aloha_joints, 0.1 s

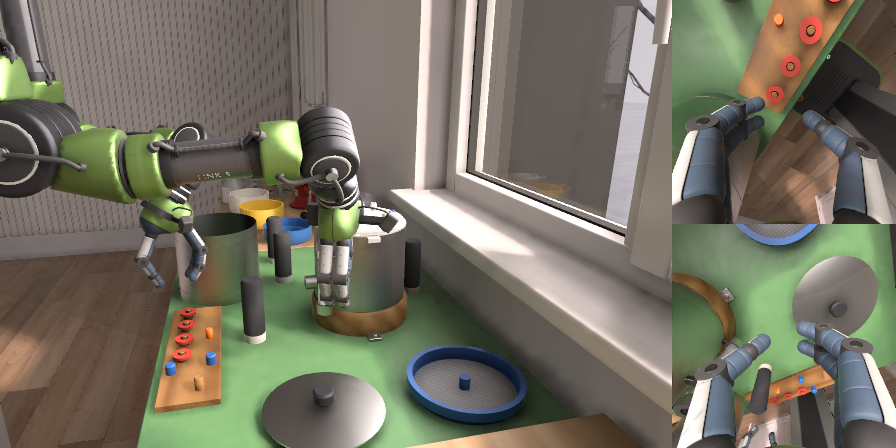R joints 4 15 80 38 -81 108, 584 -191 141, 0 0 -100, -40 -92 0, 29, tips 0 -24 145, 12 22 147, -12 22 146. L joints -29 -6 98 34 -112 62, 320 25 99, 2 -1 -100, -90 -44 -2, 42, tips 0 30 145, 12 -29 146, -12 -29 146. Torso joints 706. Base. Camera 450 -850 452, 18 94 -29, 98 -19 -1
[-0.502, -0.113, 1.713, 0.597, -1.954, 1.075, 0.33, 0.000, 0.030, 0.145, 0.012, -0.029, 0.146, -0.012, -0.029, 0.146, 0.074, 0.254, 1.397, 0.662, -1.416, 1.884, 0.23, 0.000, -0.024, 0.145, 0.012, 0.022, 0.147, -0.012, 0.022, 0.146, 0.706, 0.000, 0.000, 0.000]

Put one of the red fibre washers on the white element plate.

[-0.474, -0.057, 1.548, 0.545, -1.940, 0.932, 0.33, 0.000, 0.030, 0.145, 0.012, -0.029, 0.146, -0.012, -0.030, 0.146, 0.074, 0.252, 1.401, 0.662, -1.417, 1.885, 0.23, 0.000, -0.023, 0.145, 0.012, 0.022, 0.147, -0.012, 0.022, 0.146, 0.706, 0.000, 0.000, 0.000]
